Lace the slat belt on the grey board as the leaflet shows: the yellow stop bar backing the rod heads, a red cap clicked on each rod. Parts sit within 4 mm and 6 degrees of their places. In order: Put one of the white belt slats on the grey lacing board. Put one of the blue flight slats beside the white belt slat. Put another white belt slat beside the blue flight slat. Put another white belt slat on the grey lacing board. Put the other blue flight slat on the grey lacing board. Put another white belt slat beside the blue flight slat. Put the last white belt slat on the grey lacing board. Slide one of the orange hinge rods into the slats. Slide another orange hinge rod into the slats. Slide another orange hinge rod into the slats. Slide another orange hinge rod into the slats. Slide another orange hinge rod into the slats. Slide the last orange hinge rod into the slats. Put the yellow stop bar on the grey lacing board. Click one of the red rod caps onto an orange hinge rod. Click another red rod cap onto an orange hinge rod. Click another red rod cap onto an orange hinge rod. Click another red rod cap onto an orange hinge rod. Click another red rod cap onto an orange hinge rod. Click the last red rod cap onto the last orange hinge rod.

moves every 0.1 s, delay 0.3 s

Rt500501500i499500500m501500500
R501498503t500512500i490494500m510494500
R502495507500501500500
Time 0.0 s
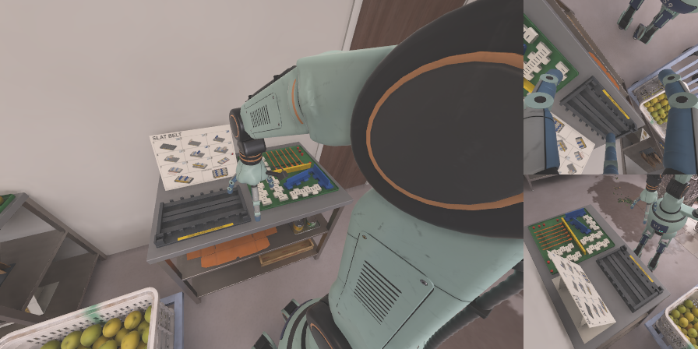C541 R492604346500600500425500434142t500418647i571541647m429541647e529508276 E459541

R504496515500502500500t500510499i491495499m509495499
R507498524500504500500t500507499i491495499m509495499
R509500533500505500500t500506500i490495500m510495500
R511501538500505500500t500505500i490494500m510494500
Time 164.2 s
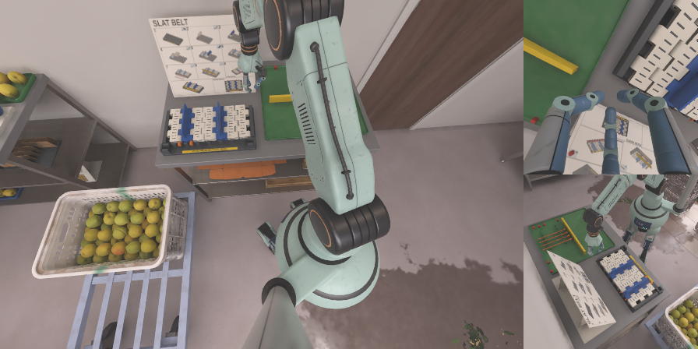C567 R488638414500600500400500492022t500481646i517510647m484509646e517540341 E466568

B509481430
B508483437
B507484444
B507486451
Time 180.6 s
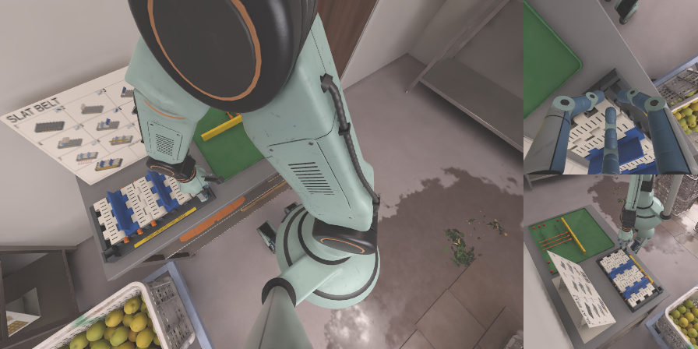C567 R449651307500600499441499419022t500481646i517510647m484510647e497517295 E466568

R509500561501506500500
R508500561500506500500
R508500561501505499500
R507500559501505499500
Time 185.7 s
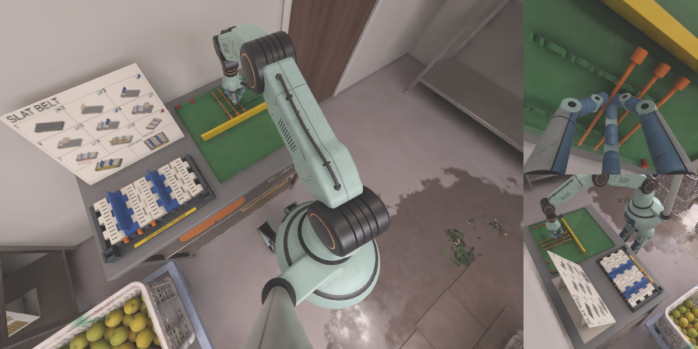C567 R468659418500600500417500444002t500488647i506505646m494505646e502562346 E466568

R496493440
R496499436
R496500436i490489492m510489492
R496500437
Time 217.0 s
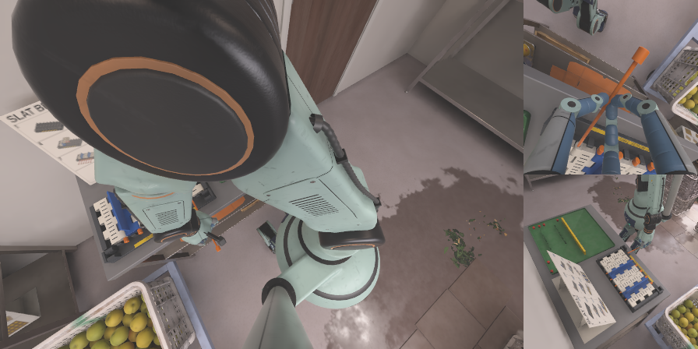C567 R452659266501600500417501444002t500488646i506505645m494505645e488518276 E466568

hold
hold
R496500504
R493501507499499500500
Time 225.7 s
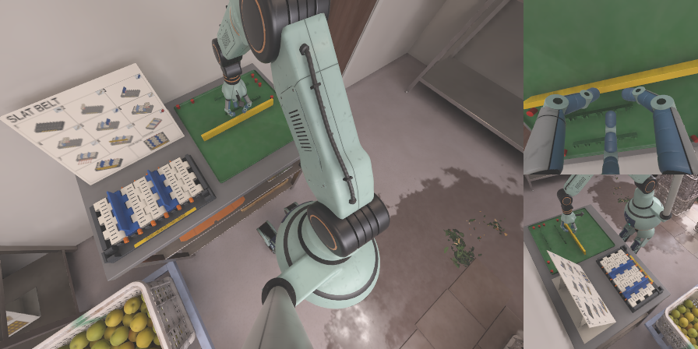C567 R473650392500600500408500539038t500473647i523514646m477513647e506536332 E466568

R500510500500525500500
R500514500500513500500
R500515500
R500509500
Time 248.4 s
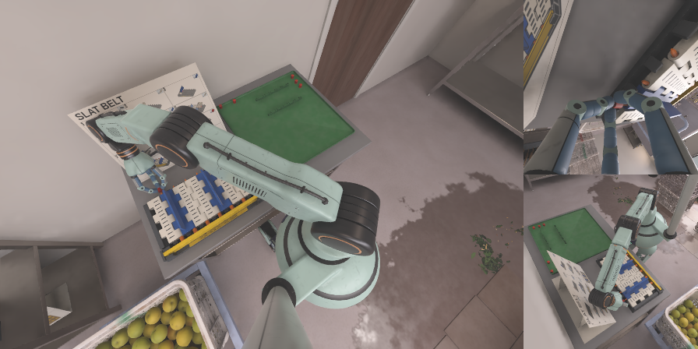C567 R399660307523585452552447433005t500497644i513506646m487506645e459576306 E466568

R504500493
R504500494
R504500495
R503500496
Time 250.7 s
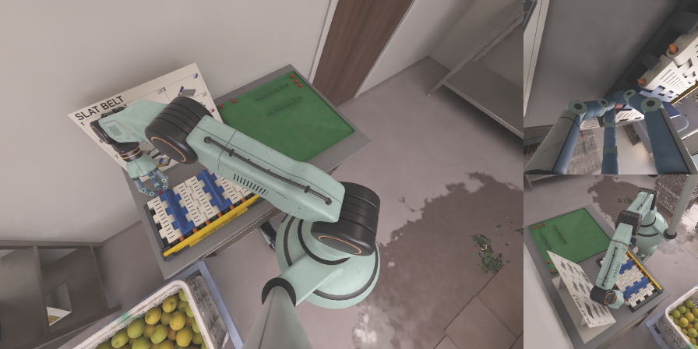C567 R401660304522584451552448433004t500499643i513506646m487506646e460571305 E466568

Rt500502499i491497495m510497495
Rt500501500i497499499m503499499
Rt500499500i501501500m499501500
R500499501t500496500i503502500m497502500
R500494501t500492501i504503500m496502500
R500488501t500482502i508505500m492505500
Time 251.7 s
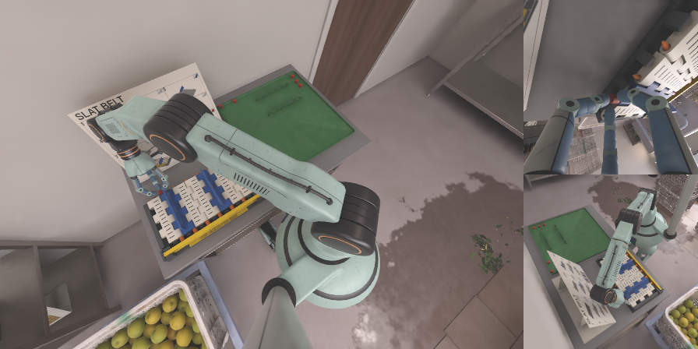C567 R401656305522585451552448433026t500483645i520511646m479511646e461568305 E466568

Ri499500500
hold
R501500501
R508497507502501499500
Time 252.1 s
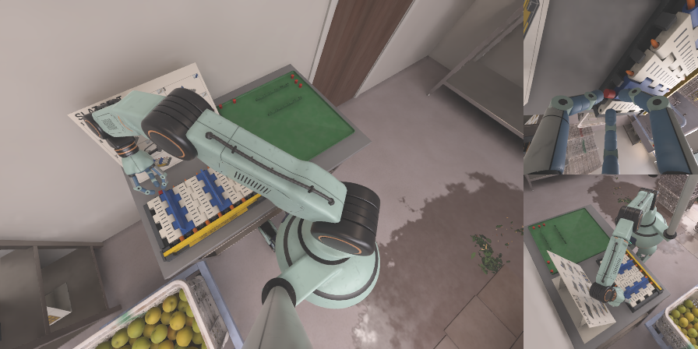C567 R401653305522584451552448433027t500479647i519511646m481511646e462566306 E466568

R518495514505502497500
R531495524509505495500
R542498533513507494500
R547499537514507494500
R550499538515507493500
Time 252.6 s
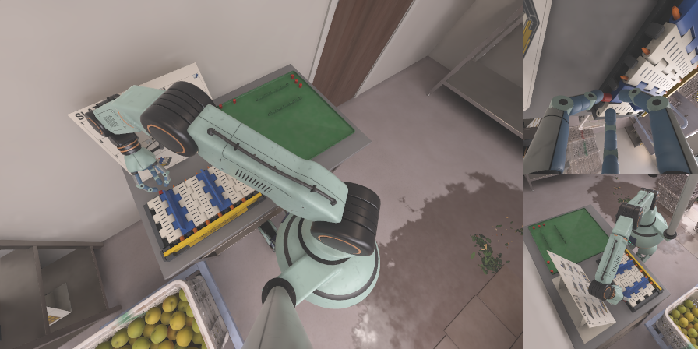C567 R409652311523587457547451427027t500479647i519511646m481511646e466559307 E466568

R550499538515508493500
R550499538515508494500
R550500538516508495500
R550500539516508495500
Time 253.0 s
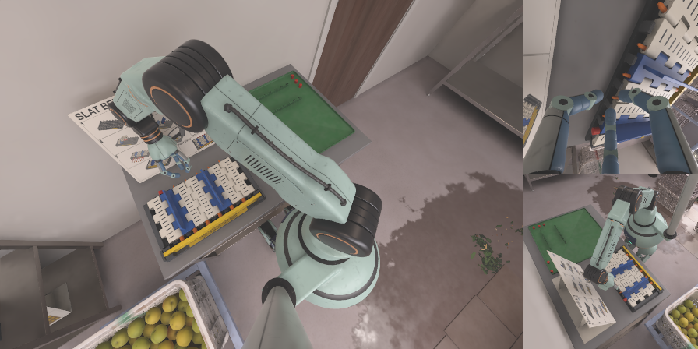C567 R428652326527592471536462415027t500479647i519511646m481510646e476545311 E466568

R549499539516508495500
R548499539516508495500
R548500539516508496500
R548501541516508496500
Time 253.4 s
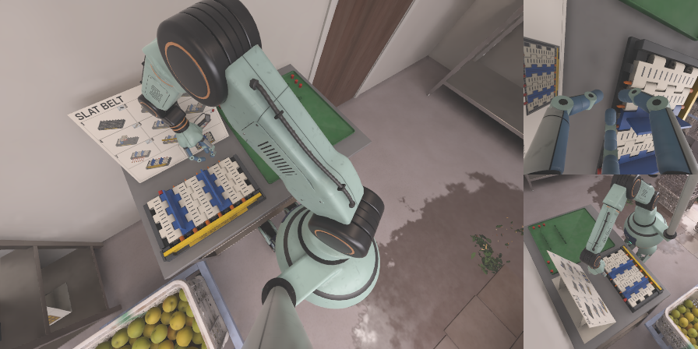C567 R450652343531594488522481404027t500479647i519511646m481510646e486535314 E466568

R548500542517508497500
R546500543517508498500
R545500543517508498500
R545500544517508498500
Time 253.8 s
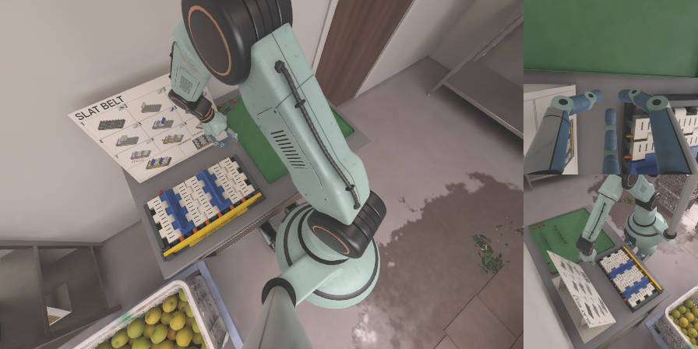C567 R471652360535593506509502400027t500479647i519511646m481510646e495531317 E466568

R544500545517508499500
R544501546517507499500
R543501547517507500500
R542500547518507500500
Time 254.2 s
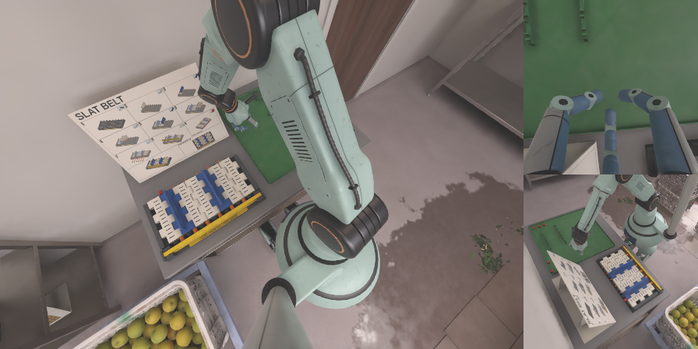C567 R494652382539589525495529404027t500479647i519511646m481510646e502530323 E466568

R542500548518507501500
R541501548517507501500
R541501549518507502500
R541501549518506502500
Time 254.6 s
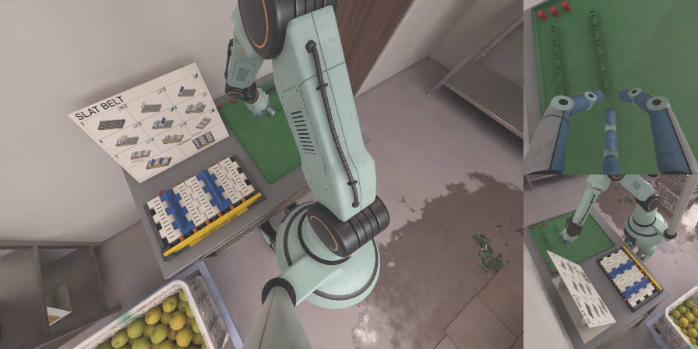C567 R512652403542581542485551415027t500479647i519511646m481510646e509532330 E466568

R542501548518506502500
R543501549518506503500
R540502547518505503500
R537505543516504503500
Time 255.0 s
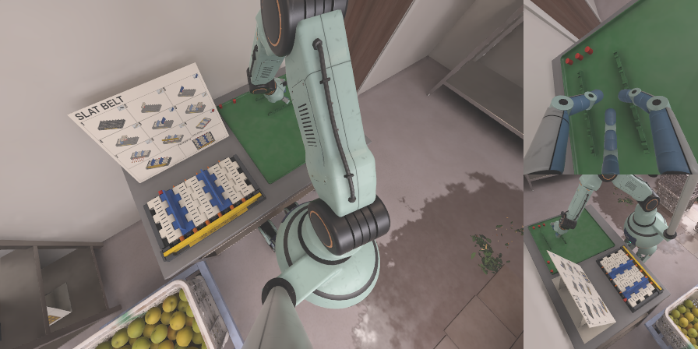C567 R528652421544571554477568430027t500479647i519511646m481510646e516539339 E466568

R525513529511502502500
R512519515507501501500
R503515506
R501507503
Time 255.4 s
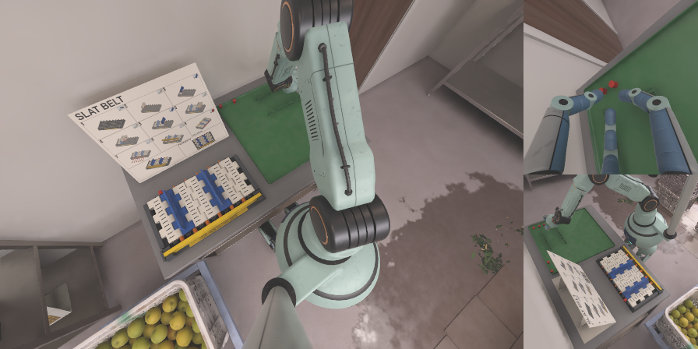C567 R545654440546560566469580449027t500479647i519511646m481510646e523549347 E466568

hold
R500501500
hold
hold
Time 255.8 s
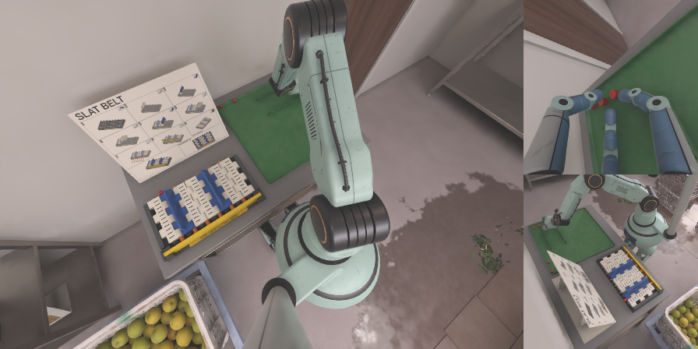C567 R547659443546557568468582452027t500479647i519511646m481510646e524553350 E466568

R503502505
R506505509
R507507510
R507506509
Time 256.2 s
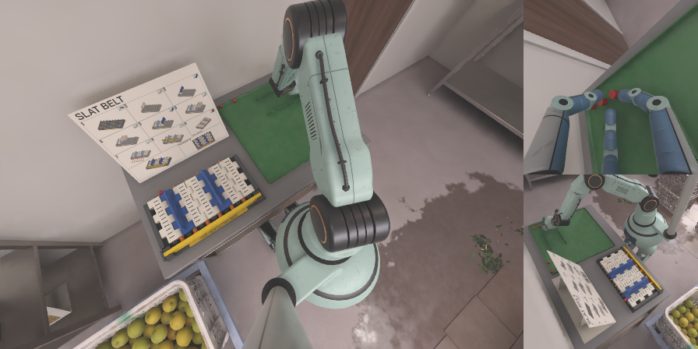C567 R547659443546557568468582452027t500479647i519511646m481510646e524554350 E466568

R504503506
R501502503
R500501501
hold
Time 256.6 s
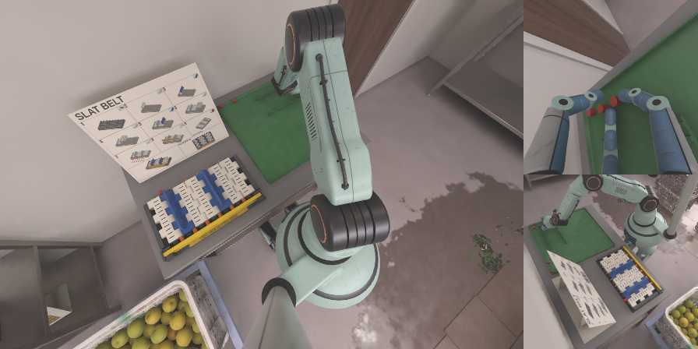C567 R550661447546557568468582452027t500479647i519511646m481510646e525557352 E466568

hold
Rt500505500i496498500m504498500
hold
Rt500505500i496498500m504498500
Rt500505500i496498500m504498500
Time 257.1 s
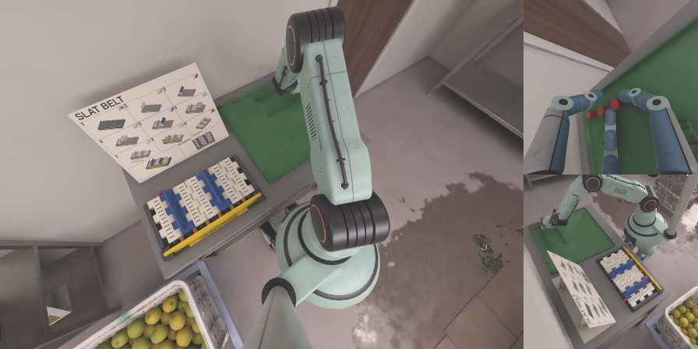C567 R550662447546557568468582452027t500479647i518511646m481510646e525557352 E466568

Rt500505500i496498500m504498500
Rt500505500i500500499m501500500
Rt500505500i500500499
Rt500505500
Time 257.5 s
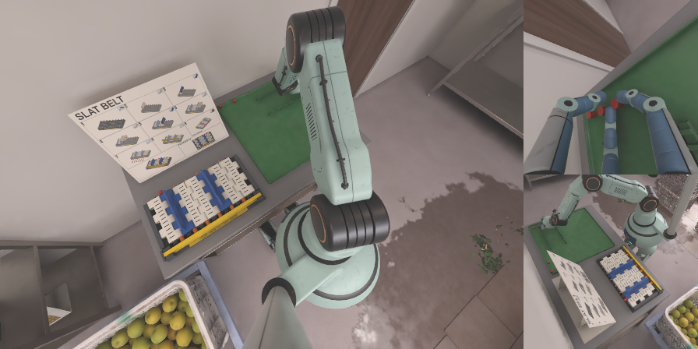C567 R550662447546557568468582452016t500486647i515508647m485508647e525557352 E466568

Rt500505500
Rt500501499i498499499m503499498
Rt500503497i494497497m508496496
Rt500506496i489494495m512493494
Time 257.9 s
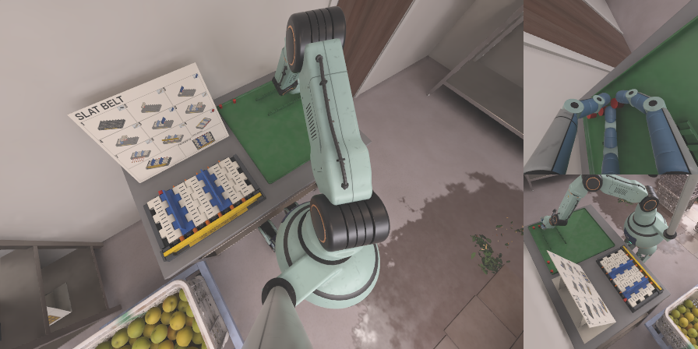C567 R550662447546557568468582452012t500493647i515508646m485508647e525557352 E466568

Rt500508495i486493493m514492493
hold
Rm513495494
Rm513496493
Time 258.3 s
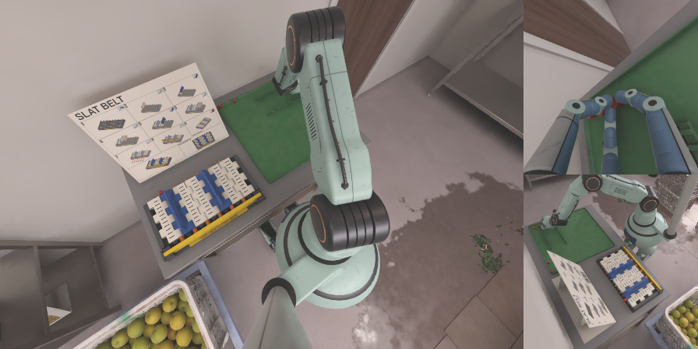C567 R550662447546557568468582452006t500496644i514506646m487505645e525557352 E466568

hold
Rm514496493
Ri487496493
R500493500
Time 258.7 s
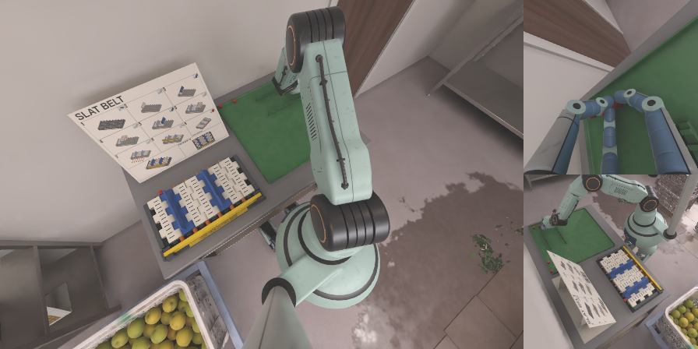C567 R550662447546557568468582452005t500497644i514505645m488505646e525557352 E466568

R499481499i486496493
R493471493
R482465483t500505498
R470471472
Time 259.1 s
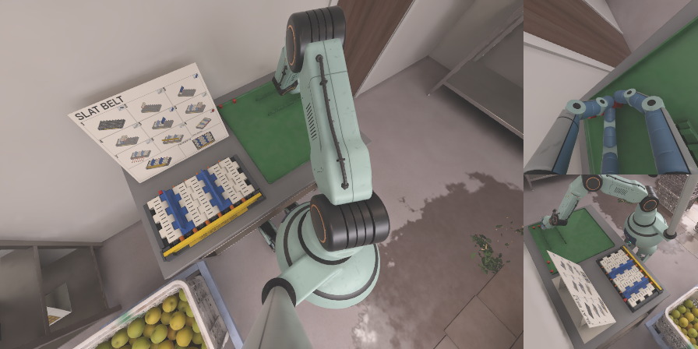C567 R549658447546557568468582452005t500497644i514505645m488505645e526555351 E466568

R461486464499500500500
R456497459497500499500
R455500458495499498500i486497494
R454500457494498498500m514496493
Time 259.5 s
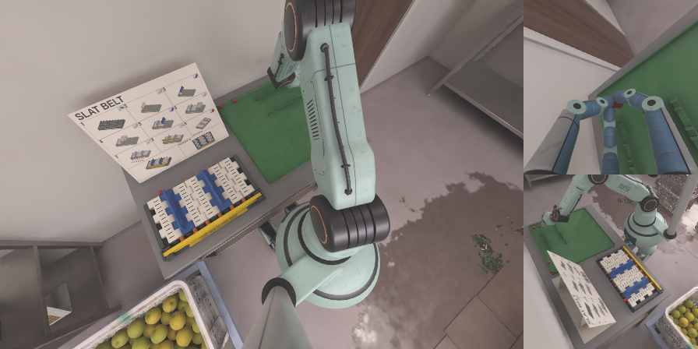C567 R540647438545557568468582452005t500497644i514506645m488505646e519542342 E466568

R455501457492498498500
R455501458489498497500i486496493
R454500458487497496500
R454500458485496496500
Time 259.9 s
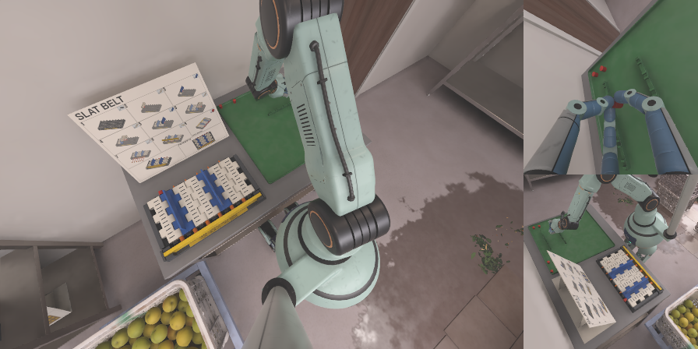C567 R520647420545561565471579446005t500497644i514506646m488505646e509536333 E466568

R455500458484495497500
R455500458482494497500
R454500458480493496500i485496493m515497493
R453500458478492496500
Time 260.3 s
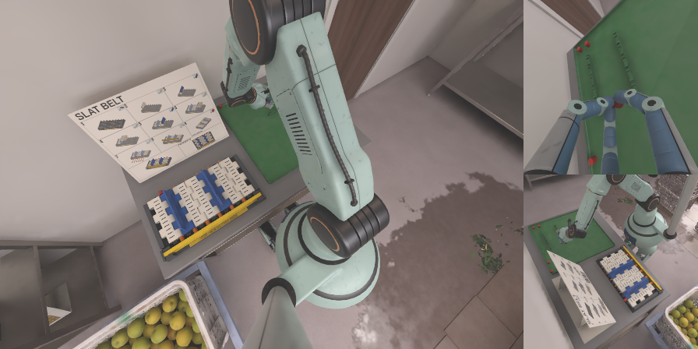C567 R498647399545571554480567428005t500497644i514506646m488505646e501532324 E466568

R453501458477491497500
R455501459477491498500t500504498
R455500458477491499500m515496492
R454500459478490499500
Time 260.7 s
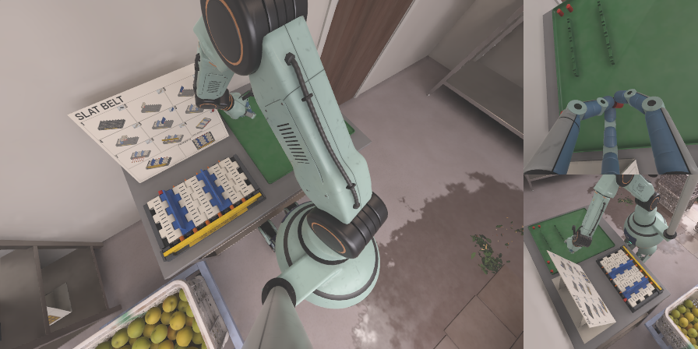C567 R481647382545581538491547412005t500497644i514506646m488506646e494532318 E466568

R453500458477490500500
R454501458477490501500
R454501458477489502500
R455501459478490503500
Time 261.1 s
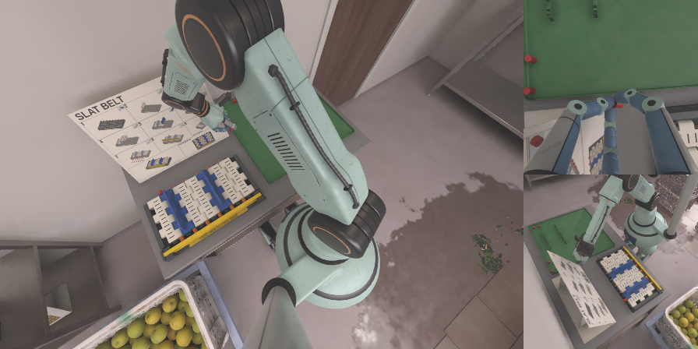C567 R461647364543589517506516402005t500497644i514506646m488506646e486535314 E466568

R454501458478490504500
R454501458478489504500
R454501458478489505500i484497492
R454502458478490506500t500503497
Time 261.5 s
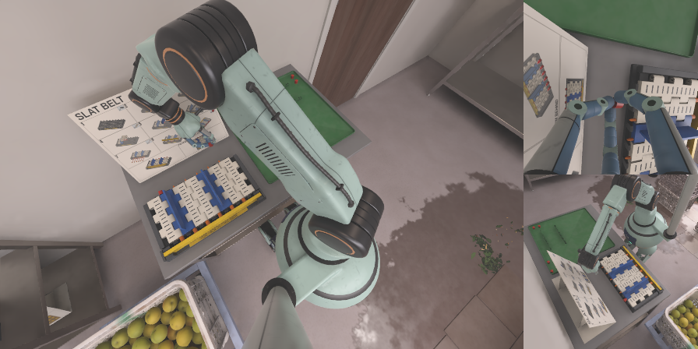C567 R442647345539592494521485403005t500497644i514506646m488506646e478543312 E466568

R455502458478490507500
R459508462480491507500t500503498
R467519469484493506500i485497493
R478527479489495504500
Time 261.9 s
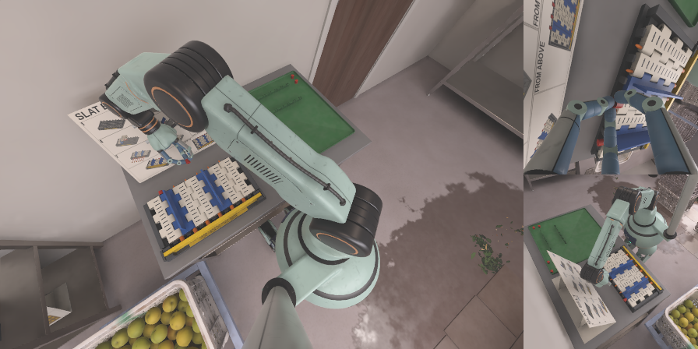C567 R422647327536589471538458417005t500497644i514507646m488506646e468556309 E466568

R489528489494498502500t500502499
R496522497
R499513500i484496492
R500505500500500501500
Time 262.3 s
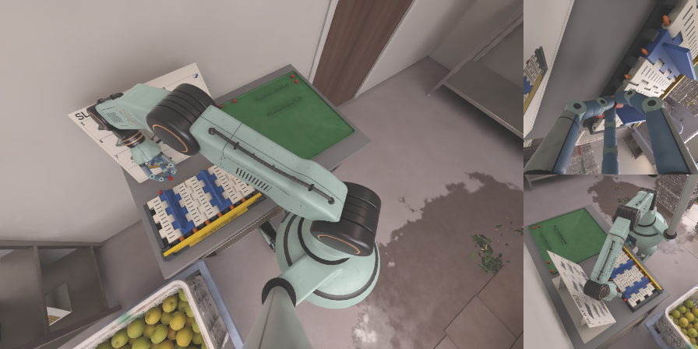C567 R409655315534584458548446431005t500497644i514507646m488506646e462571308 E466568

Rm515497492
hold
hold
R501501496
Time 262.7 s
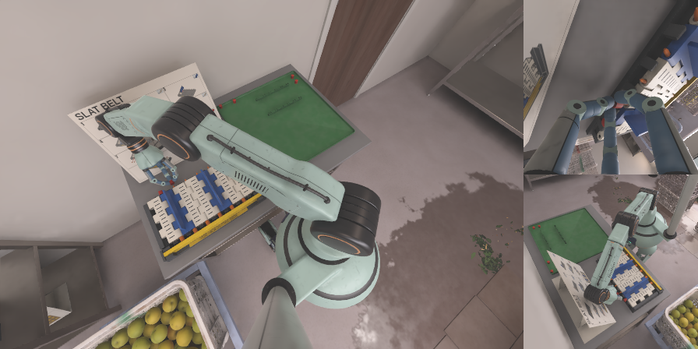C567 R409660314533584457549446432005t500497644i514507646m488506646e461573309 E466568

R503501492
R505501491
R505500492
R505500493m516497492
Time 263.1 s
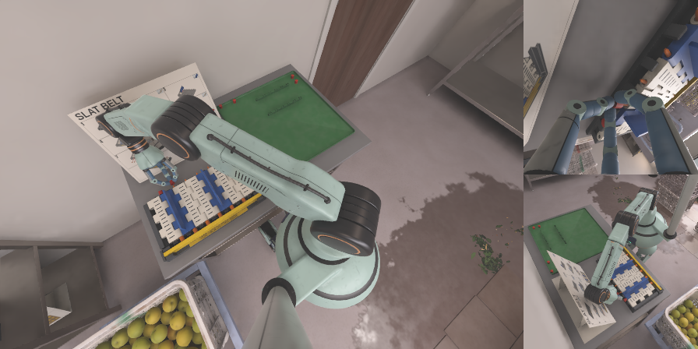C567 R409660313533584457549446432005t500497644i514507646m488506646e461572308 E466568

R505499493t500501499
Ri485497492
R502501496500499500500
Rt500503499i485498493
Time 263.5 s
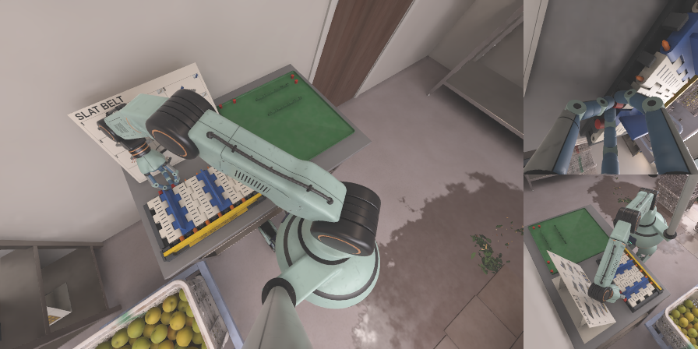C567 R411660310532584457549446432005t500497644i514506646m488504645e462567307 E466568

hold
R501501498
R500501500
R499501502
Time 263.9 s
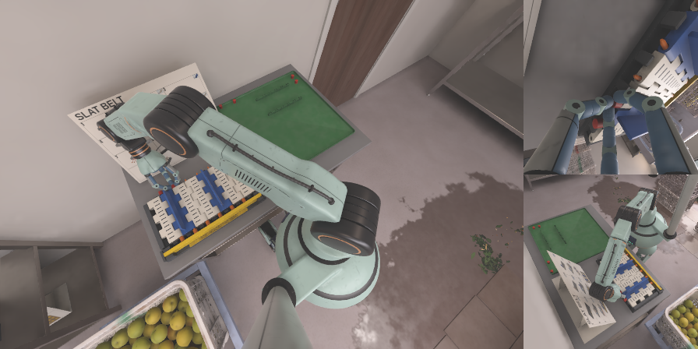C567 R412660309532584457550446432005t500496644i514505645m488503645e462566307 E466568

R497501505
R497501506i484497492m516499493
R498500504
Rt500501500
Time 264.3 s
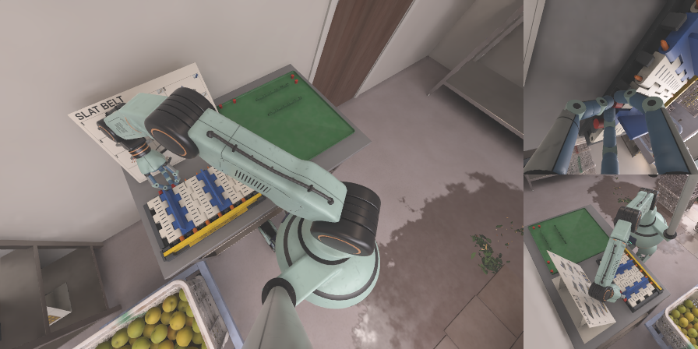C567 R411660311533584457549446432005t500497644i514506646m488505645e462569307 E466568

hold
hold
R501500499
R502500497
R502500497i484495492
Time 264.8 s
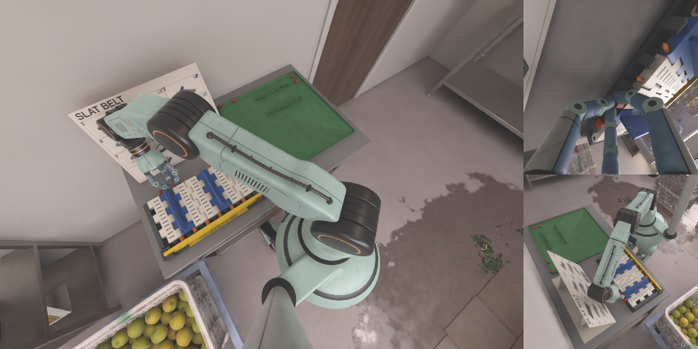C567 R411660311533584457549446432005t500498644i514508646m488507646e461570308 E466568

hold
hold
Rm517498492
Rt500500499i488496494m512497494
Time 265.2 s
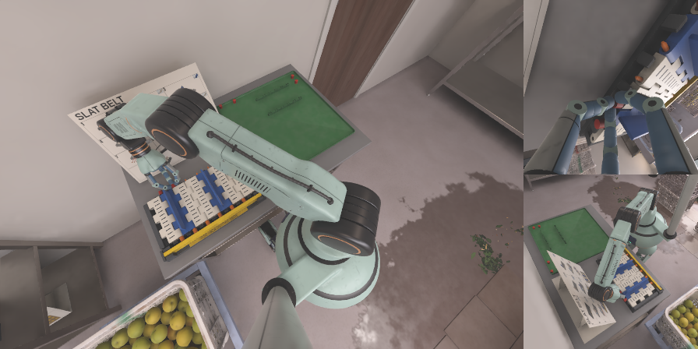C567 R411660310533584457549446432005t500497644i514507646m488506646e462568307 E466568

Rt500500499i496499498m504499498
R500500501t500499500i501501500m499501500
Rt500497500i502502500m497502500
R500499500t500495501i504503500m496503500
R500494500t500485502i508506501m491506501
R500489501t500486502i509506501m491507501
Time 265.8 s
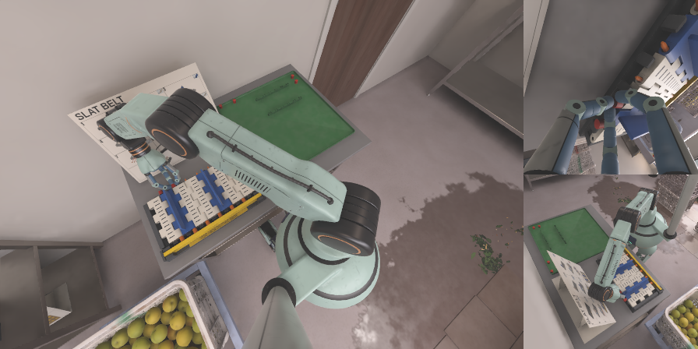C567 R411660311533584457549446432008t500496644i516508646m487506646e462568307 E466568

R501486502t500489502i503503501m495505501
R502487502i497499500m501500500
R502492501i495497500
R501497500t500499500m503498500
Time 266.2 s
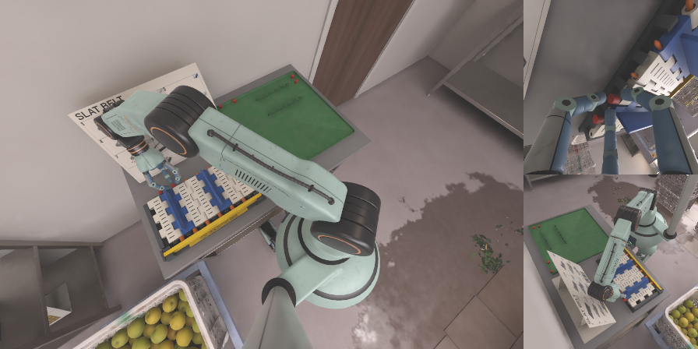C567 R411656311533584457549446432031t500481646i523513647m478512647e463566307 E466568

hold
hold
R507498506502502499500
R516495514505503497500
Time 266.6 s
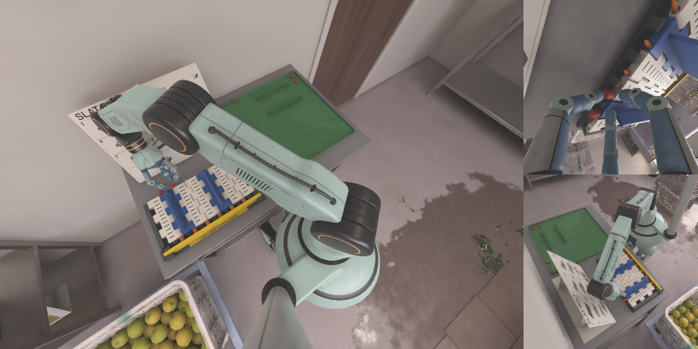C567 R412654311533584457550446432027t500479647i519511647m481511647e463564307 E466568

R528495525509505496500
R538498533513507494500
R543499537514508494500
R544499538515508494500
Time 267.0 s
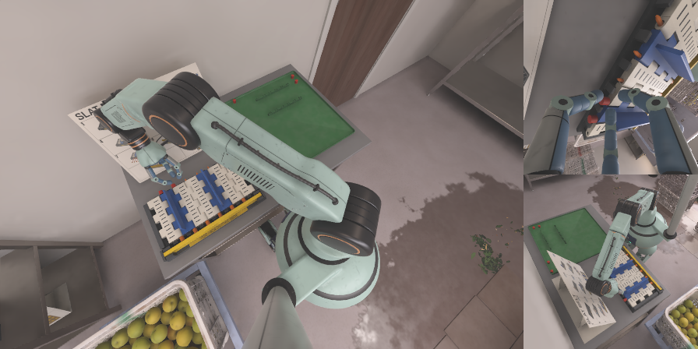C567 R419652317534586462544450426026t500479647i518510647m482511647e467558309 E466568

R545499539516508494500
R546500540516508494500
R545500539516508494500
R545500539516509495500
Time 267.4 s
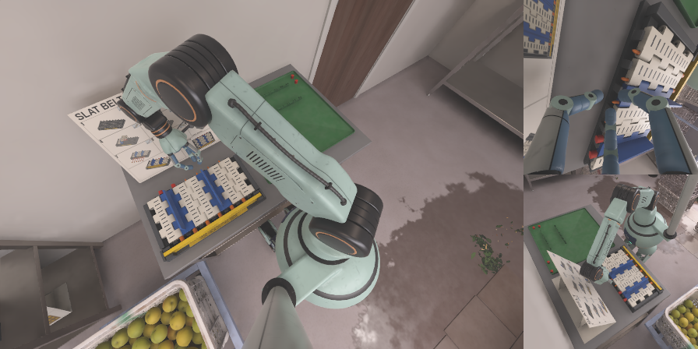C567 R438652334537590477530464411026t500479647i518510647m482511647e476546313 E466568

R545499540516509496500
R544500540516508496500
R544500542517508496500
R544500543517508496500
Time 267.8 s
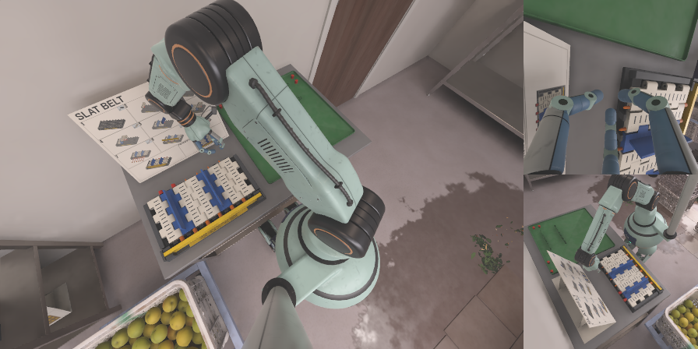C567 R460652354542591494514487402026t500479647i518510647m482511647e485539317 E466568

R543500543517509497500
R541500543517509498500
R541500544517508498500
R540500545517507499500
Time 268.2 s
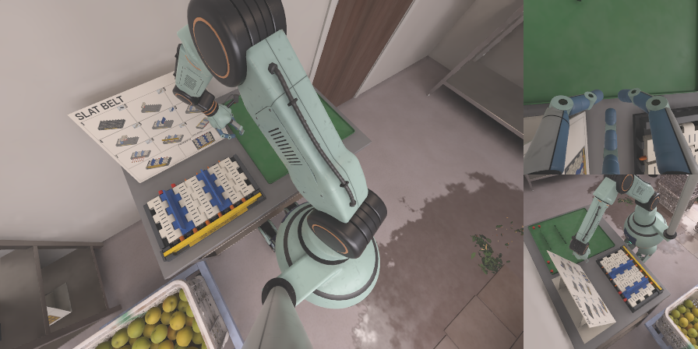C567 R477652370546589508502507400026t500479647i518510647m482511647e492536322 E466568

R539501546518508499500
R538501546518508500500
R538500548518508500500
R537500548517507500500
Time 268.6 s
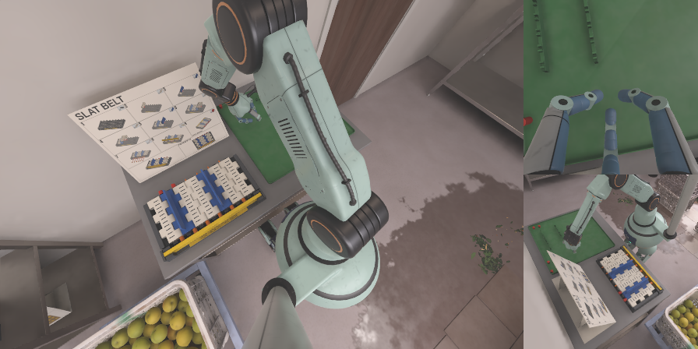C567 R495652390549584523490531406026t500479647i518510647m482511647e499536327 E466568

R536501548517507501500
R536501548518507502500
R537501549519506502500
R536500549518506502500
